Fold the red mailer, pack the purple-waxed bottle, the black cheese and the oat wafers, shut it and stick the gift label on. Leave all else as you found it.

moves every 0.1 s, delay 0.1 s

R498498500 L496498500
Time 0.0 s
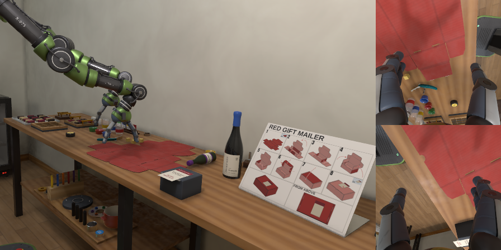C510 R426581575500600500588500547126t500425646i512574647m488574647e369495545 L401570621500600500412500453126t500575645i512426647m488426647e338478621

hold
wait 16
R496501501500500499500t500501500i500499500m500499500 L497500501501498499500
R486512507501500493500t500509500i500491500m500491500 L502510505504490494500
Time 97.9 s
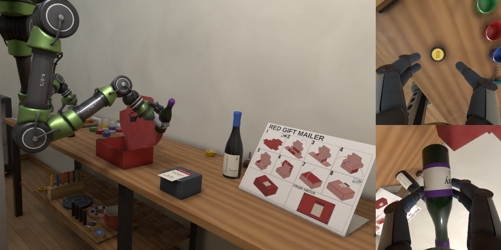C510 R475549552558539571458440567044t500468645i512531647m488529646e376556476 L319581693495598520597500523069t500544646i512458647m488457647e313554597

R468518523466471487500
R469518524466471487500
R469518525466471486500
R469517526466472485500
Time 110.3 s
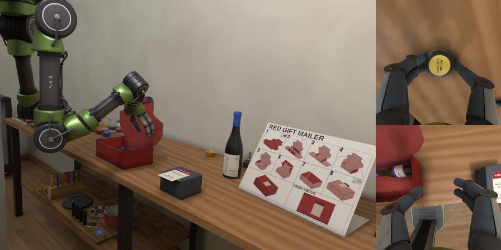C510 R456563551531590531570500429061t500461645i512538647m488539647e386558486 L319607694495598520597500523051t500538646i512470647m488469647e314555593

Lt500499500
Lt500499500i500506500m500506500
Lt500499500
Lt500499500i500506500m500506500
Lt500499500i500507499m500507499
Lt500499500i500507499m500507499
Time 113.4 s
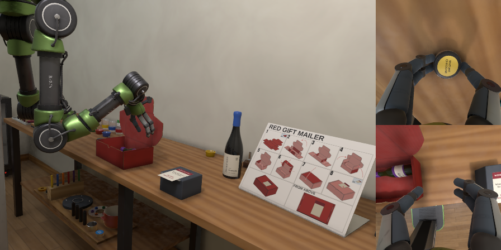C510 R456563551531590531570500429061t500461645i512538647m488539647e386558486 L319605694495598520597500523049t500551645i512486647m488485647e314556593

L501451496
L501442495
L502442494502502501500
L503457491507510507500
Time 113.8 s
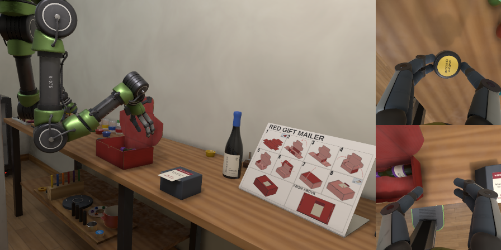C510 R456563551531590531570500429061t500461645i512538647m488539647e386558486 L319589693494598521597501523049t500551645i512486647m488485647e314555594

L505476489513520514500
L508489486518528520500
L510493484520533523500
L513491483520535524500
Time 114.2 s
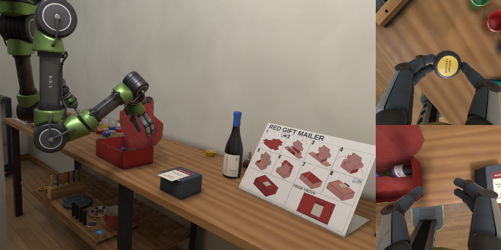C510 R456563551531590531570500429061t500461645i512538647m488539647e386558486 L321583690486593535599513504049t500551645i512486647m488485647e315556590

L515489483520536523500
L519487483519537523500
L523486483518538522500
L529486484517539522500
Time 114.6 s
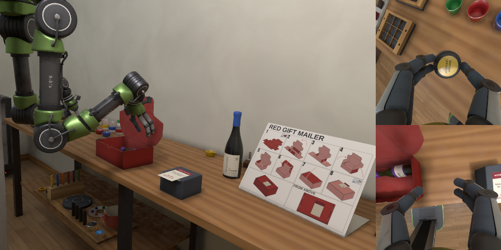C510 R456563551531590531570500429061t500461645i512538647m488539647e386558486 L326580686483578560587540473049t500551645i512486647m488485647e316558578

L534486485515539521500
L540486485515540521500
L544486484514540520500
L548488482513541520500
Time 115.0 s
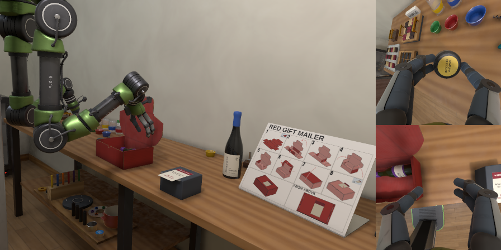C510 R456563551531590531570500429061t500461645i512538647m488539647e386558486 L339575682498562578553567448049t500551645i512486647m488485647e316559568

L551489481513541519500
L553491478512542519500
L554492475512542518500
L554494471511543518500
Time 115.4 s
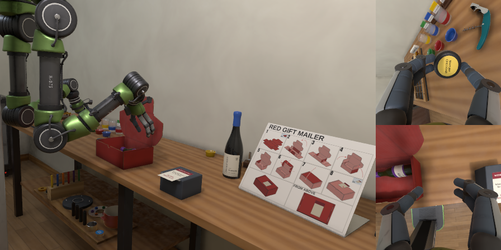C510 R456563551531590531570500429061t500461645i512538647m488539647e387558486 L354572677519554582518580443048t500551645i512486647m488485647e315558565

L553495468511543518500
L552497465511543518500
L551498462511543518500
L548500458510543518500
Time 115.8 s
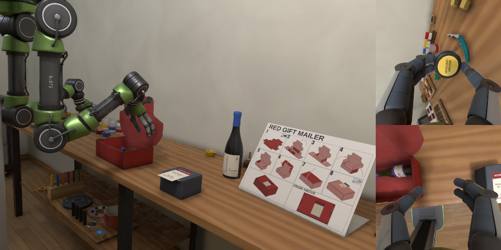C510 R456563551531590531570500429061t500461645i512538647m488539647e386558486 L373571666547551572472586457048t500551645i512486647m488485647e313558563

L545501455510543518500
L541503452510543518500
L537504450510542518500
L532506449510542518500
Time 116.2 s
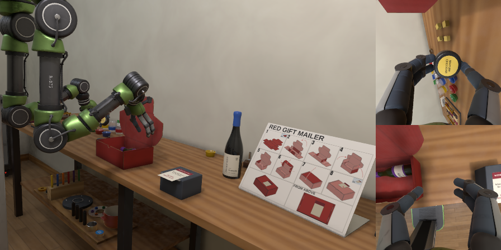C510 R456563551531590531570500429061t500461645i512538647m488539647e386558486 L388571651565556551442580487048t500551645i512486647m488485647e311558563

L528507448510542518500
L524507448510543518500
L521508449510543519500
L517508451510543519500
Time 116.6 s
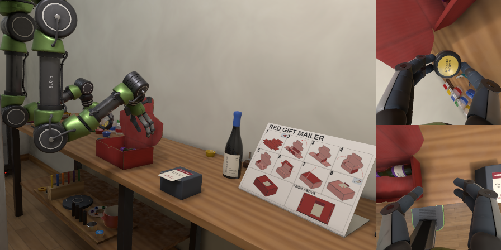C510 R456563551531590531570500429061t500461645i512538647m488539647e386558486 L396574637571565529430568520048t500551645i512486647m488485647e310558563

L514509453510542520500
L510510456510541520500
L508510459510541521500
L506510463510541522500
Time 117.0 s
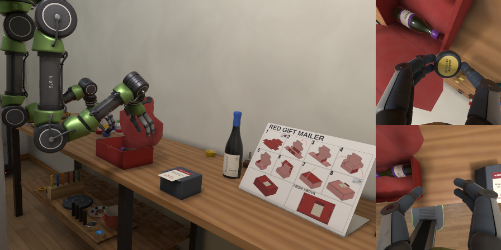C510 R456563551531590531570500429061t500461645i512538647m488539647e387558486 L400578620561579504436546562048t500551645i512486647m488485647e310558565

L506509467510541522500
L507508474510540523500
L509506479511539524500
L511504485511539525500
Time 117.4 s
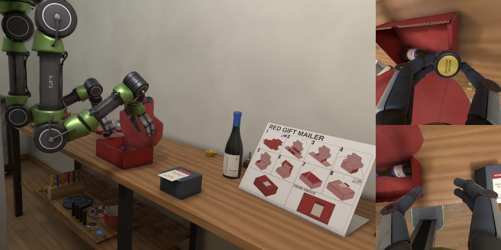C510 R456563551531590531570500429061t500461645i512538647m488539647e387558486 L402581611538592491461524589048t500551645i512486647m488485647e315559569

L513501488511538526500
L515497492511538527500
L516493494511537528500
L517488495512536528500
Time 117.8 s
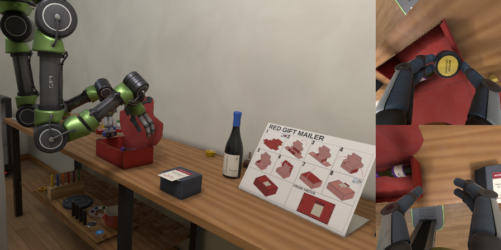C510 R456563551531590531570500429061t500461645i512538647m488539647e386558486 L406581608510599492491509599048t500551645i512486647m488485647e324558571

L517484495511534527500
L512486496508525520500
hold
hold
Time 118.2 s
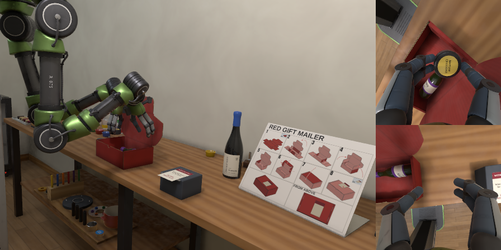C510 R456563550531590531570500429061t500461645i512538647m488539647e386558486 L410577607482598504524500597048t500551645i512486647m488485647e337556573

hold
L499499500
hold
L499503499501499500500
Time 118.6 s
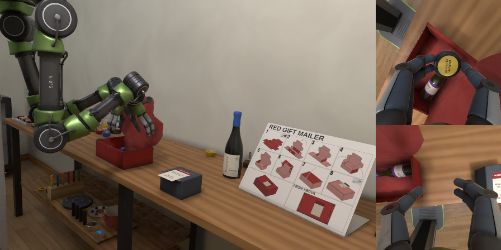C510 R456563550531590531570500429061t500461645i512538647m488539647e386558486 L410577607480598505527500596048t500551645i512486647m488485647e338556573

L498519496501496500500
L496537494501493500500
L496550493500492500500
L496554495
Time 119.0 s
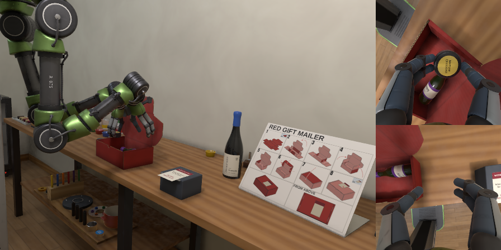C510 R456563550531590531570500429061t500461645i512538647m488539647e386558486 L410586606479598505521499598048t500551645i512486647m488485647e336556572

L498554497
L498551499
L498541499
L499530500
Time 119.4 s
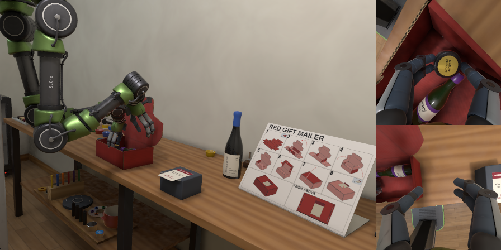C510 R456563550531590531570500429061t500461645i512538647m488539647e386558486 L410600605479598504519500598048t500551645i512486647m488485647e334557572

L499517500t500493500i500498499m500498499
Lt500490500i500485500m500486500
Lt500489501i500477500m500478500
Lt500490500i500479499m500479499
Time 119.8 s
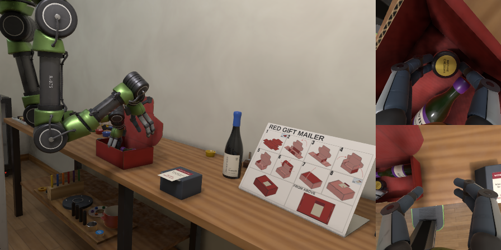C510 R456563551531590531570500429061t500461645i512538647m488539647e386558486 L410606605479598504519500598053t500544645i512474647m488474647e333557572

L499500499t500493500i500487499
Lt500495500i500495500m500492499
Li500499500m500498500
L499500500
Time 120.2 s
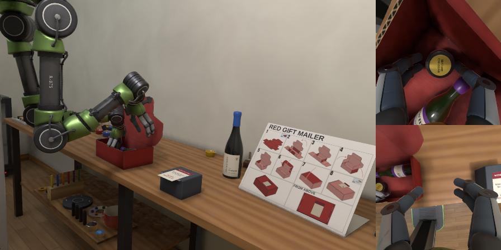C510 R456563551531590531570500429061t500461645i512538647m488539647e386558486 L410606605480598504519500598060t500539645i512461647m488460646e332557572

L500500504m500501500
L501498509
L502492512t500500501m500501500
L502482512t500502500
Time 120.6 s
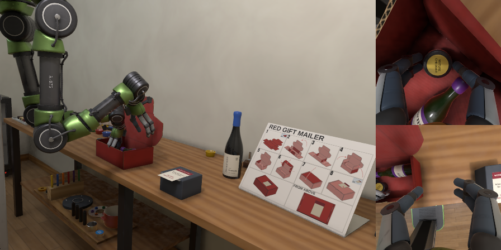C510 R456563550531590531570500429061t500461645i512538647m488539647e386558486 L410606607480598504519500598059t500537646i512462647m488461646e333557572

L501467508
L500454504
L499445501
L499444500499498499500
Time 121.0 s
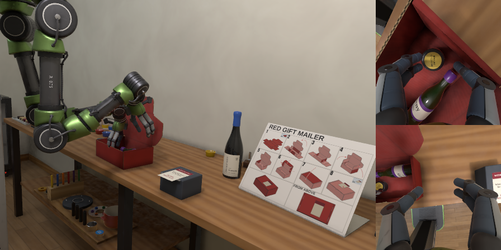C510 R456563551531590531570500429061t500461645i512538647m488539647e386558486 L410594609480598504519500598061t500539646i512461647m488461646e335557573

L500461498496490491500
L502482496492480482500
L503497495489472475500
L504502495487467472500
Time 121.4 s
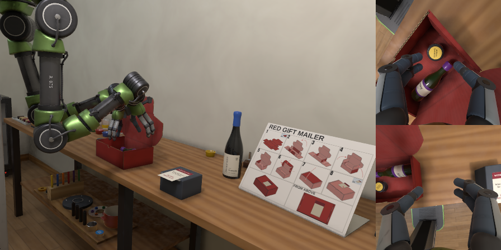C510 R456564550531590531570500429061t500461645i512538647m488539647e386558486 L411585608490600498507503600061t500539646i512461647m488461646e336556573

L505500496486465472500
L505497497486464473500
L504494500485464474500
L503491502485463474500
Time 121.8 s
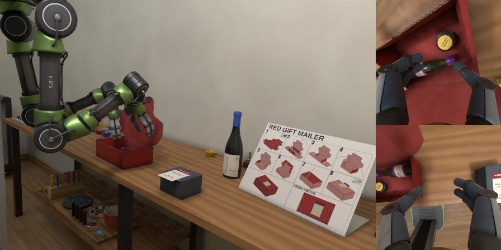C510 R456563551531590531570500429061t500461645i512538647m488539647e386558486 L414585607524596486474520594061t500539646i512461647m488461646e329558573

L502488504485463475500
L500485506484462477500
L498482508484462478500
L495481510483461479500
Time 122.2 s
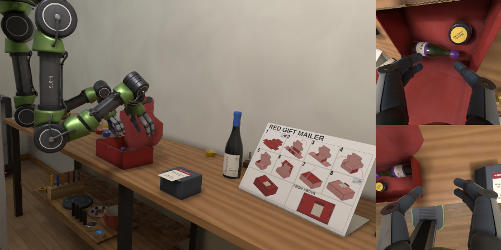C510 R456563551531590531570500429061t500461645i512538647m488539647e386558486 L415581609557582488446548569061t500539646i512461647m488461646e320558571

L493480512483461480500
L492480515482461480500
L490480516482461482500
L488480518481460482500
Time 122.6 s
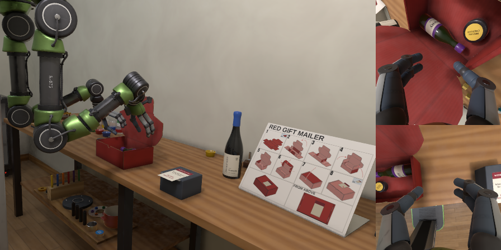C510 R456563551531590531570500429061t500461645i512538647m488539647e386558486 L414574613575566503437570532061t500539646i512461647m488461646e313558568

L486481519480460484500
L485482520479460484500
L484484521478460486500
L482485522478461486500
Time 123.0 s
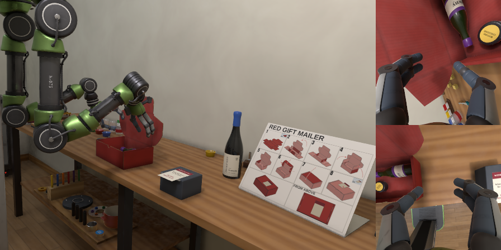C510 R456563551531590531570500429061t500461645i512538647m488539647e386558486 L410569619580556521444582495061t500539646i512461647m488461646e310558565

L480487522477461488500
L479489521477461488500
L479491520476461489500
L478493518475461490500
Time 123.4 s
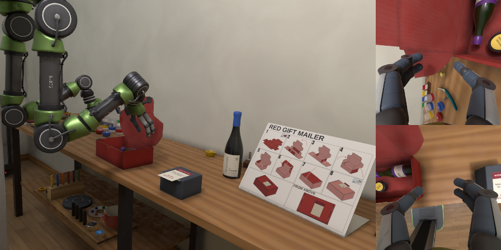C510 R456563551531590531570500429061t500461645i512538647m488539647e387558486 L404565626574553541466582454061t500539646i512461647m488461646e309558563

L476495516473462491500
L475496514473462492500
L474498511472463492500
L474499508471463493500
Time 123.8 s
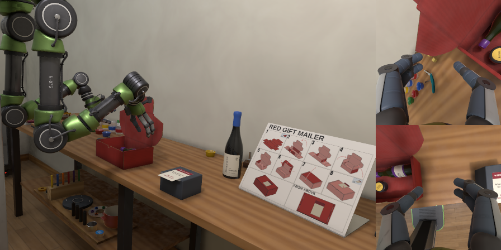C510 R456563551531590531570500429061t500461645i512538647m488539647e387558486 L396563632558561554504564423061t500539646i512461647m488461646e309558562

L474500504470464493500
L474500500469465494500
L475500495468466495500
L475500491467467495500
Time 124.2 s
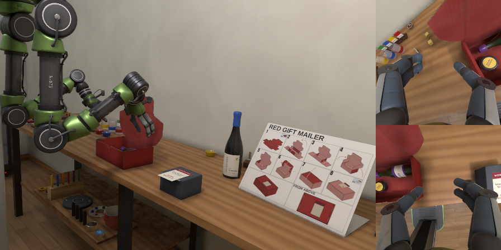C510 R456563551531590531570500429061t500461645i512538647m488539647e387558486 L389564633544573552535539415061t500539646i512461647m488461646e310558561

L477499487466468496500
L478498485467470497500
L484497488476478498500
hold
